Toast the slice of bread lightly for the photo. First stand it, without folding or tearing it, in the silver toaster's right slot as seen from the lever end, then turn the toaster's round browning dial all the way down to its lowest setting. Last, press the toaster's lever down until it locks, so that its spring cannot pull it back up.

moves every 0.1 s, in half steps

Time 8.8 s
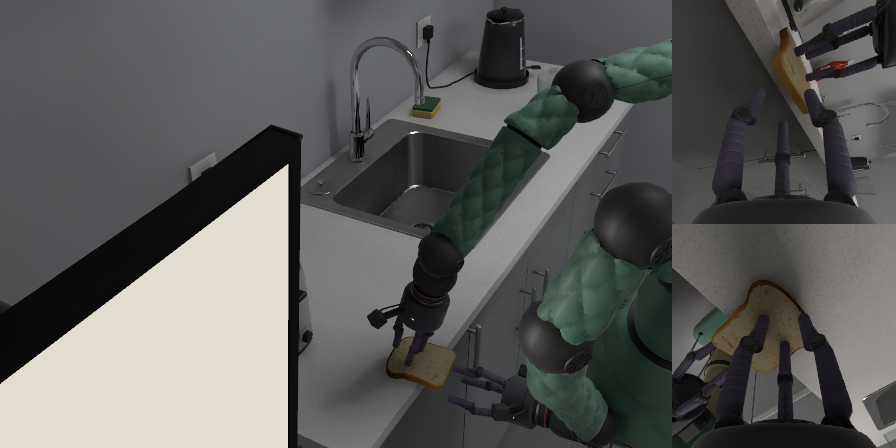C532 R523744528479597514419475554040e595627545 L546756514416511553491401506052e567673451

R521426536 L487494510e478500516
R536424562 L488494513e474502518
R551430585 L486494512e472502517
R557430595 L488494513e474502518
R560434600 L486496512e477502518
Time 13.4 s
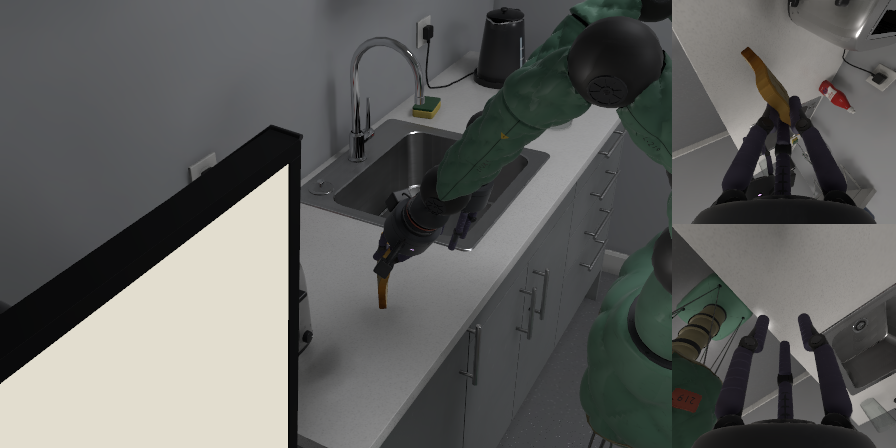C532 R547711570479597514420475554040e627596572 L511693531466582546406468489014e575581459

L430412523501454451500
R504496501 L428414524499450454500
L422418524495448459500
L414428528495446464500
L405438531494446468500
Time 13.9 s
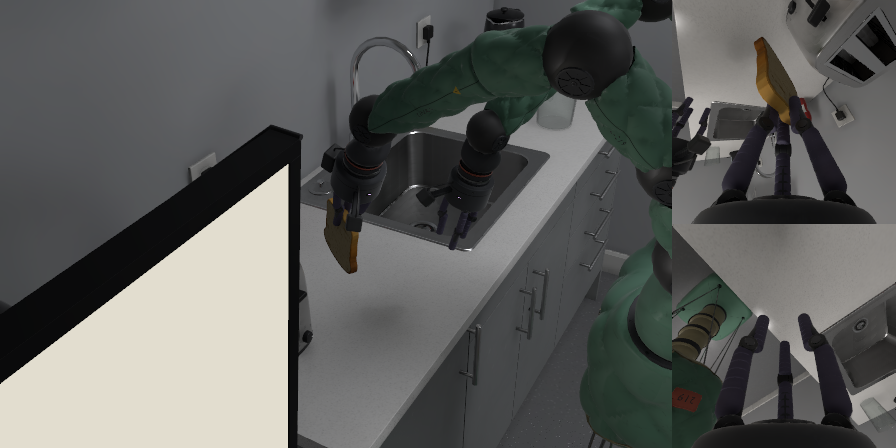C532 R547711570479597514420475554040e627596572 L494676537479592535411498454014e569581465

L397454535493448472500
L391470539493450480500
L390490540495452486500
L389502542495456494500
L392510542496460499500
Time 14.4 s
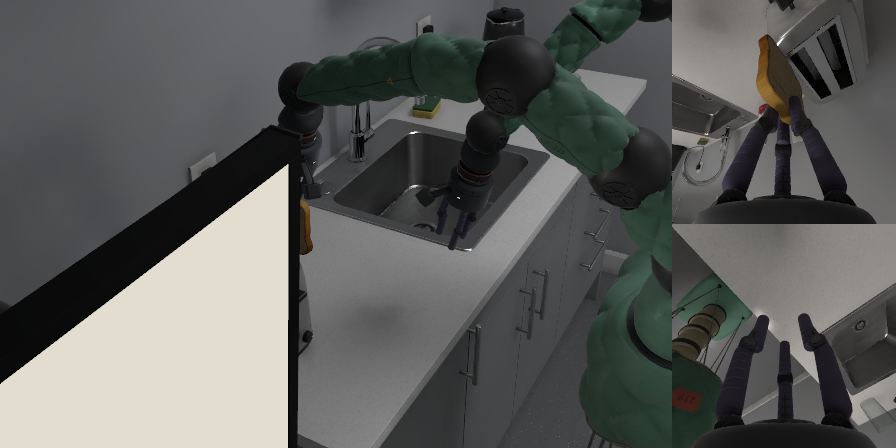C532 R547711570479597514420475554040e627596572 L469673545482596523434506425014e553593481

L396510540494466501500
L409510535492474504500
L424508528491484506500
L454506518
L478500509
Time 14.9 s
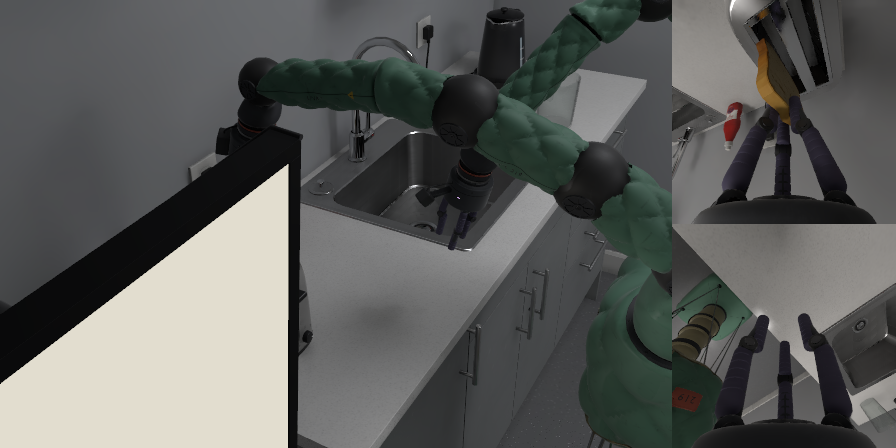C532 R547711570479597514420475554040e627596572 L452675552478596515446501416014e541611496

hold
hold
hold
hold
hold
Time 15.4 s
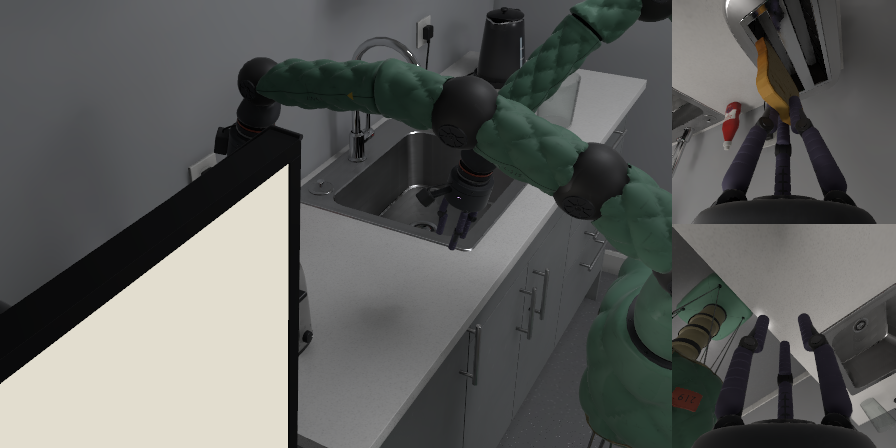C532 R547711570479597514420475554040e627596572 L452675552477596515446500416014e541612497

hold
hold
hold
hold
hold
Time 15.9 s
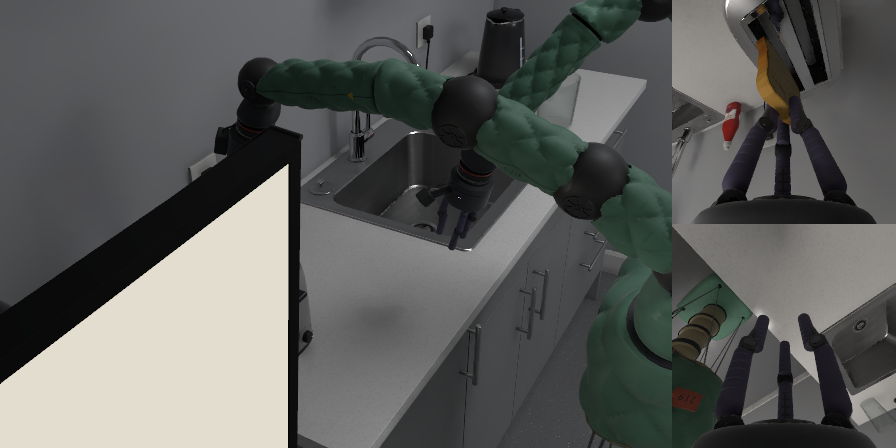C532 R547711570479597514420475554040e627596572 L452675552477596515446500416014e541612497

L503500500
L503518500499500502500
L500538500
L500560500
L500568500
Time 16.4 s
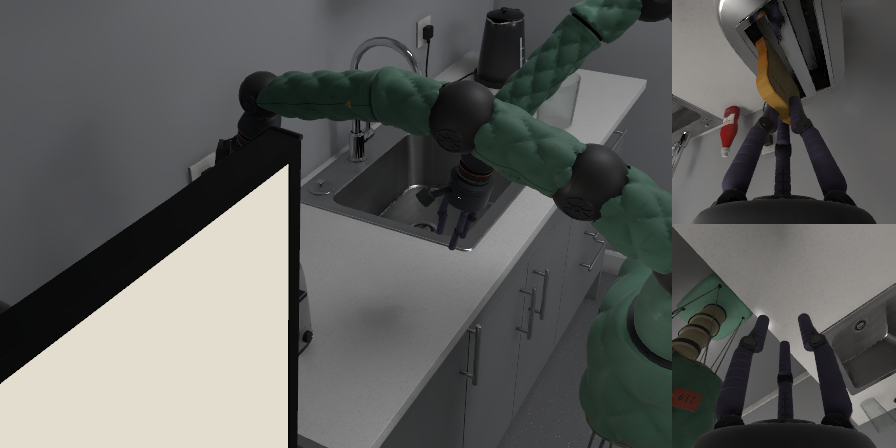C532 R547711570479597514420475554040e627596572 L451683552477596514446500416014e540614497

L503572500
L504568498
L504558498
L503544500502500501540
L504524501502500501540
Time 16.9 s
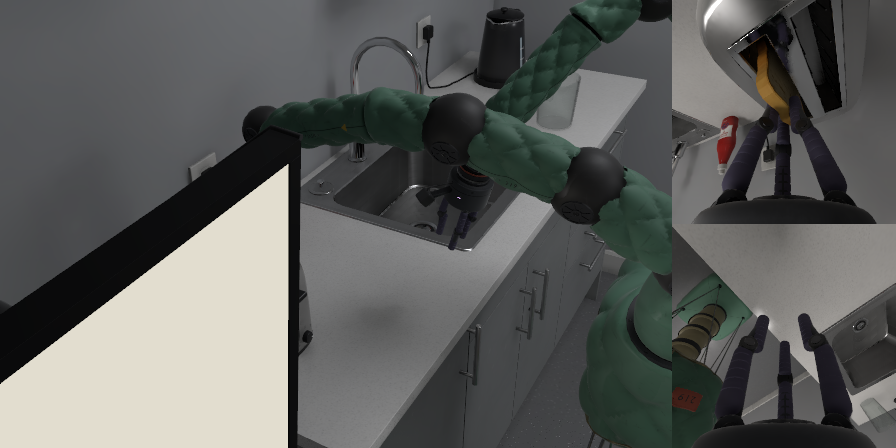C532 R547711570479597514420475554040e627596572 L451696552476596515446500416014e538618497

L504508501500500500540
L506500499499500502540
L503496500499500502540
L504496501500500500540
L503496500500500500538
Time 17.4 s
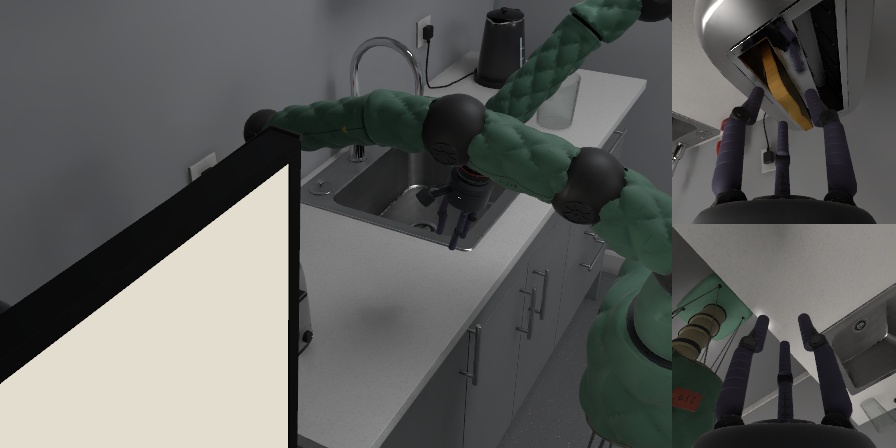C532 R547711570479597514420475554040e627596572 L451697552476596515446500416055e538618497

hold
hold
hold
L504496501
hold
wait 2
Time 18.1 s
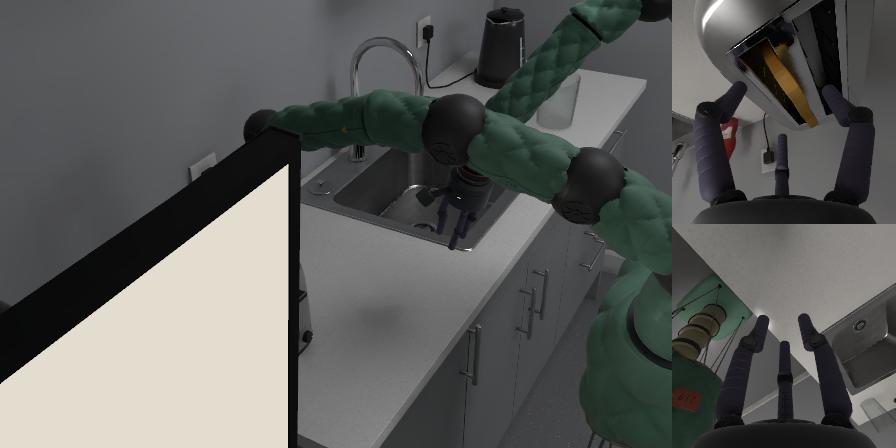C532 R547711570479597514420475554040e627596572 L451697552476596515446499416090e538618497

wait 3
L506494499
hold
hold
L503496500
hold
hold
L508474506
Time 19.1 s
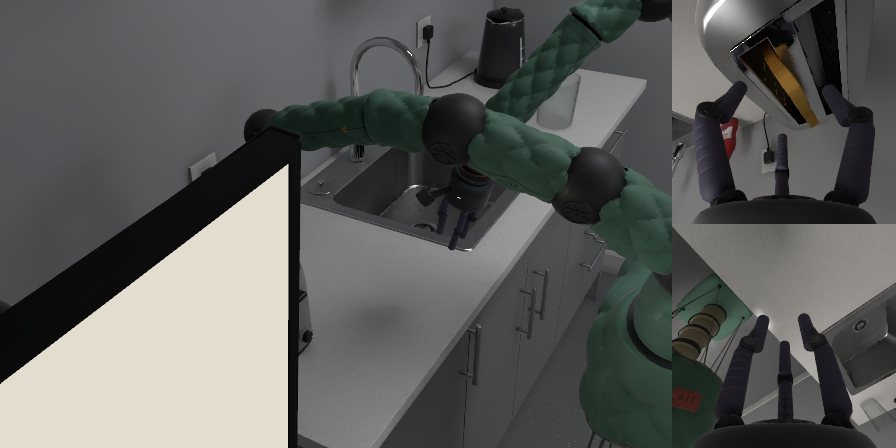C532 R547711570479597514420475554040e627596572 L451697552476596515446499416090e538618497

L512448511501500498500
L510422513
L508416506
L506438502
hold
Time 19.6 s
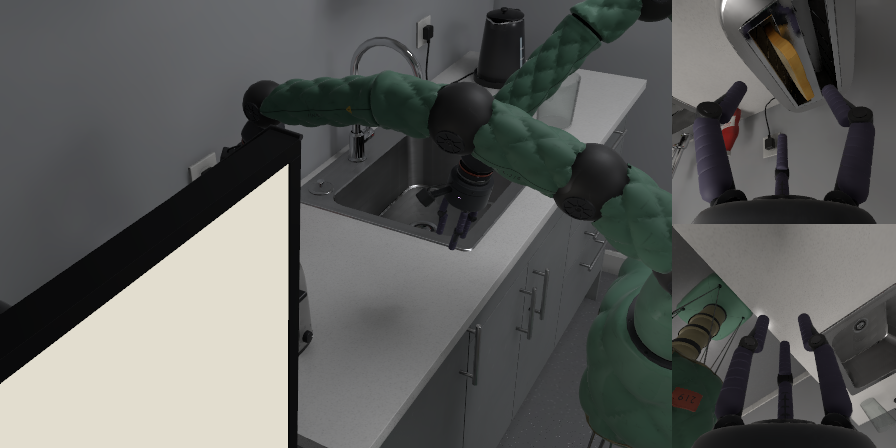C532 R547711570479597514420475554040e627596572 L452685553477596515446500416090e540614497

hold
hold
L503496500
L507494498499502502500
L520492487498518513500
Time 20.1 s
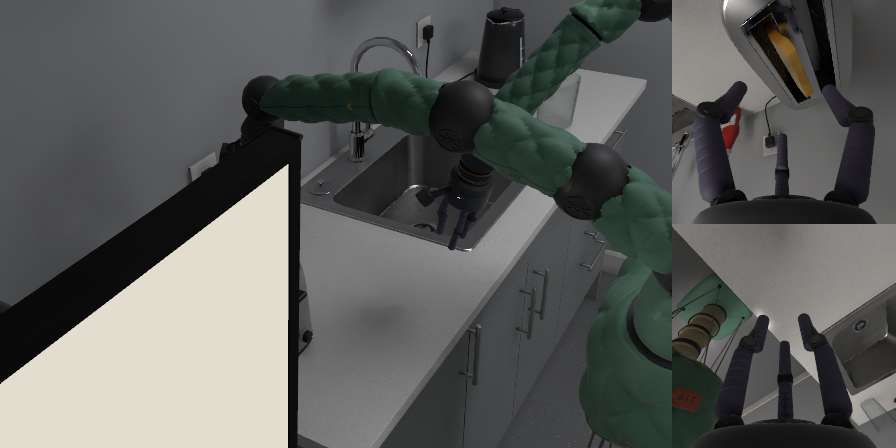C532 R547711570479597514420475554040e627596572 L452683553477596515445500416090e540614497

L538488476497536525500
L556486465495550536500
L567486457496556542492
L570494460505556544500
L563502465521556543484
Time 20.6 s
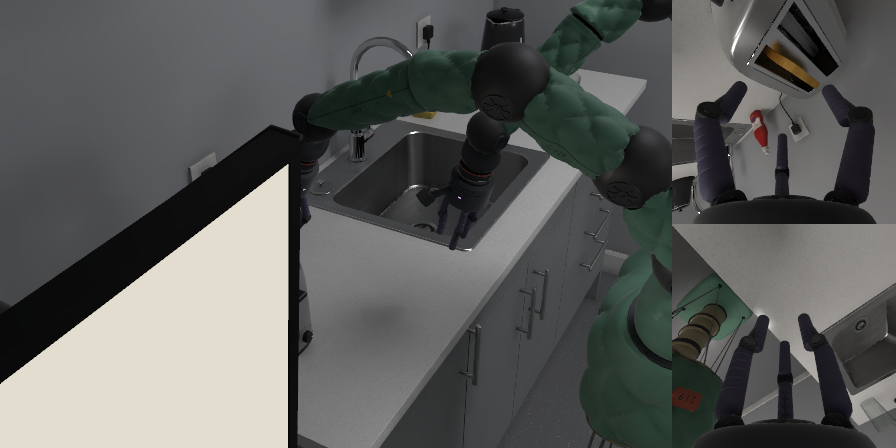C532 R548711570479597514420475554040e627596572 L464682546458587527421480442087e552595482

L553506469525544536500
L537508473521528533500
L528506479514516528500
L528508483509510524500
L526506485509510524500
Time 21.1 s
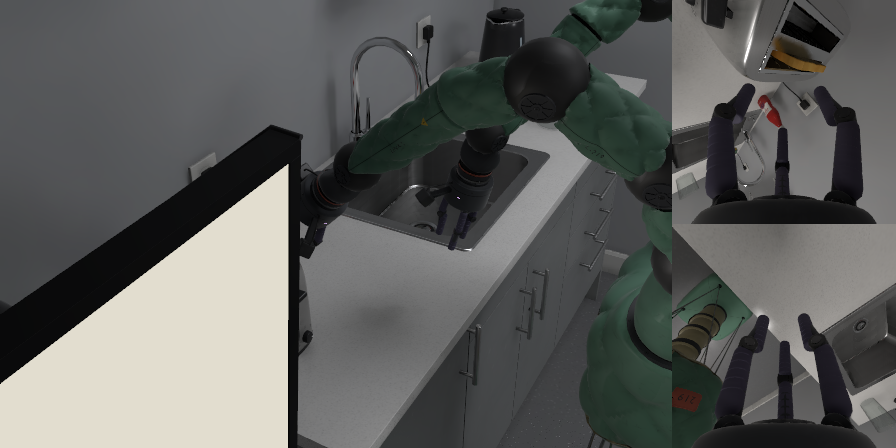C532 R547711570479597514419475554040e627596572 L471684540447571546417468454074e560590469

L525504486507508520492
L521502488504504518500
L520506490501502516500
L517506490499500514500
L518508489499498514500
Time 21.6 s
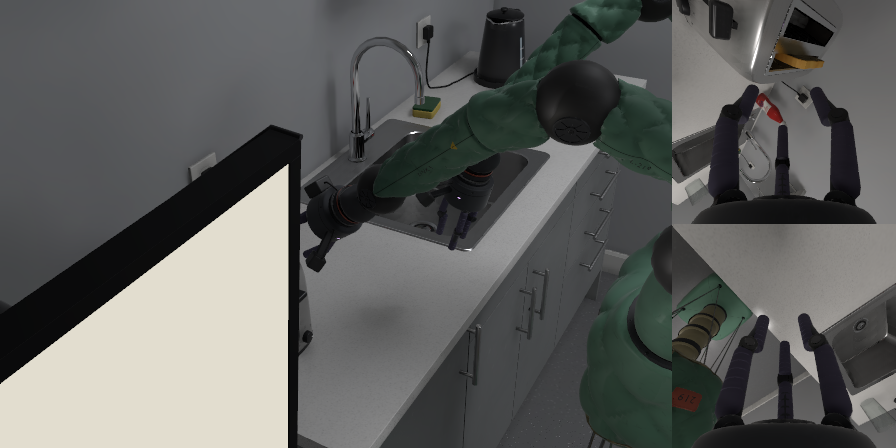C532 R547711570479597514420475554040e627596572 L475686538440563550420459456066e569596466

L516506489499498514500e562566501
L517508490499498514500e562568501
L517508490499500514500
L518508493499500514500
L518508493499500514500e534540501
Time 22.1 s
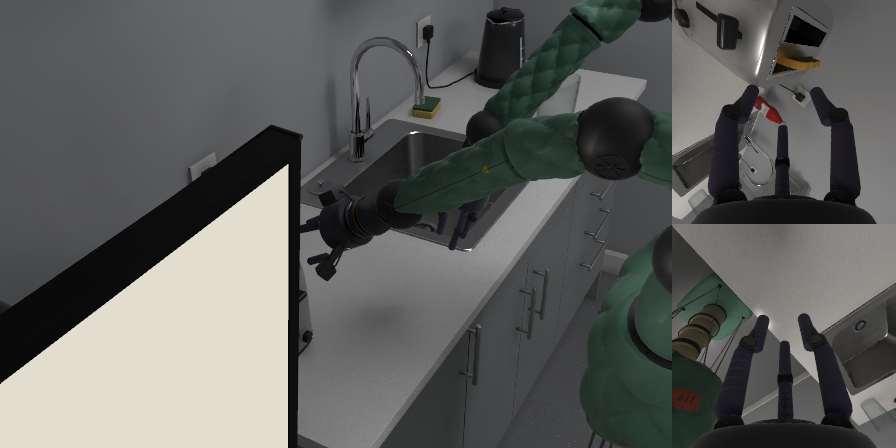C532 R547711570479597514420475554040e627596572 L478688536433556549426450455066e581608465

L517510490498500519493e528530499
L524520481493500530500e521518496
L533534469486498542485e514514495
L538546466477502550500e493514500
L537556467469506555487e469514505
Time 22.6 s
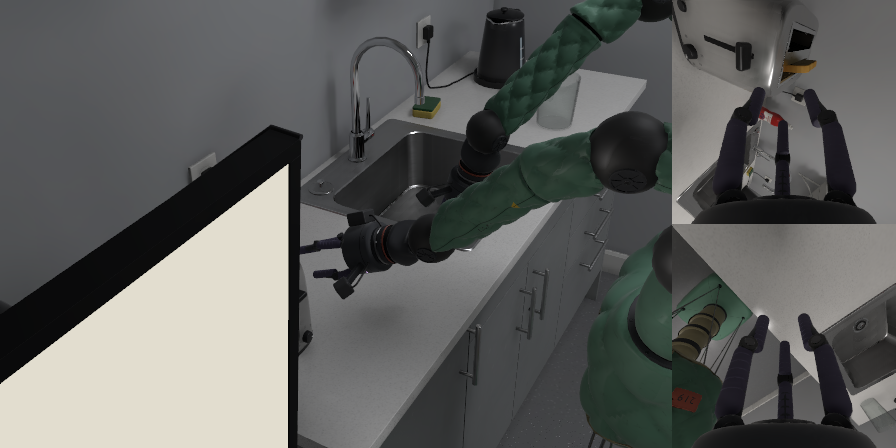C532 R547711570479597514420475554040e627596572 L483695531420540545442428462049e586613464

L530560477458514553500e443520513
L521564486451516549493e431522516
L513564492447520545500e422530517
L508564496442522541500e417534518
L506564499440522540500e428540516
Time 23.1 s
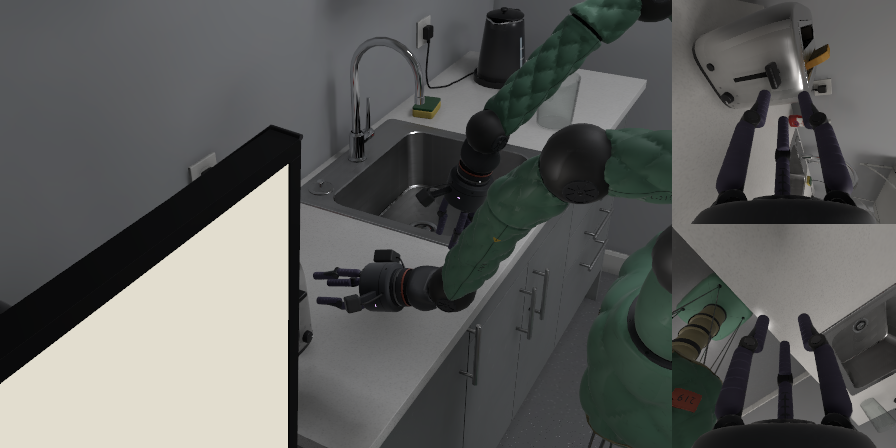C532 R547711570479597514420475554040e627596572 L486709528415528544469405501038e573617467

L503562500439522539500e442548514
L502562501440522537500e459556512
L502560501440522537500e460558510
L503562502440524537500e460558507
L502562501439524539500e464560505
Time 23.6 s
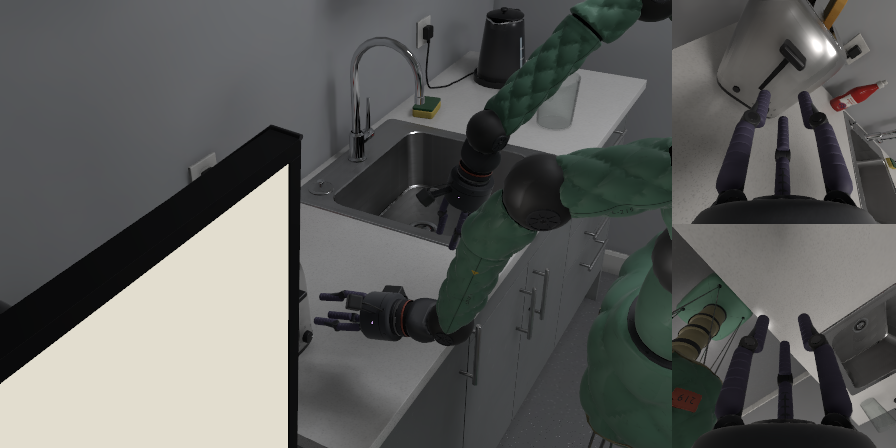C532 R547711570479597514420475554040e627596572 L486723528415524547501412547038e562628469

L500564503440524540500e469566505
L499564502442522541500
L496564505448520543500
L492566507454518545500
L494552508468514536500
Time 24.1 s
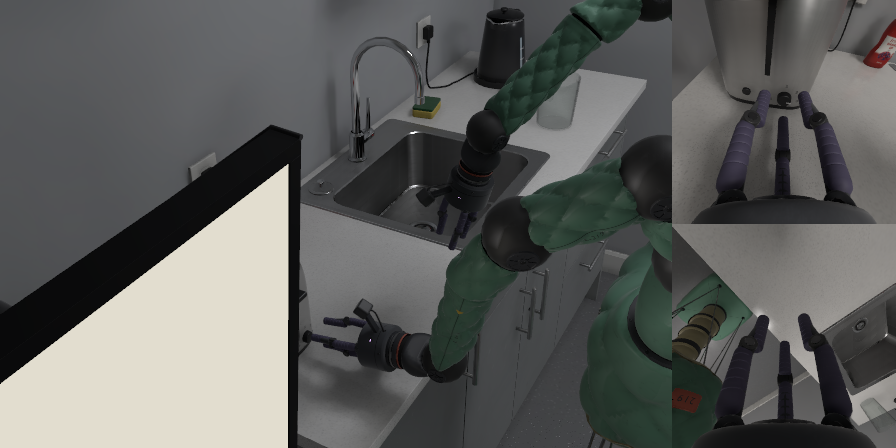C532 R547711570479597514420475554040e627596572 L484738529416517552534443574038e556645471

L496530505483508522500
hold
hold
L504496501
hold
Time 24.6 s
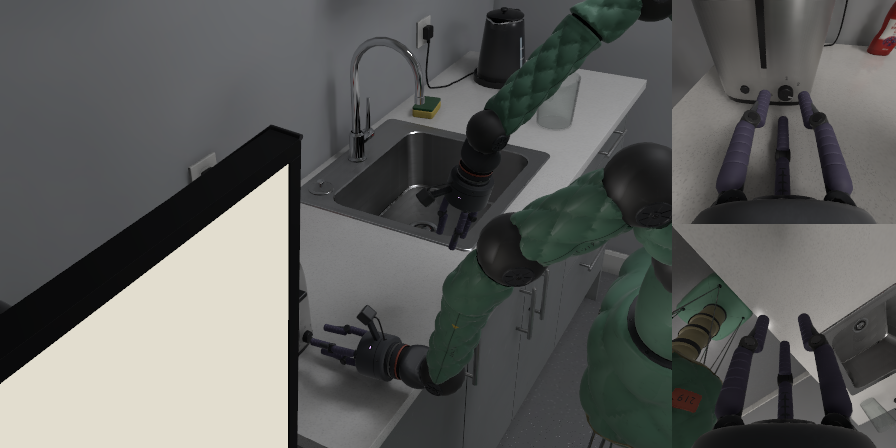C532 R547711570479597514420475554040e627596572 L484741529416514553540448576038e555651471

L494502508501500498500
L480508520
L471508526501500498500
L468504526
L477498518
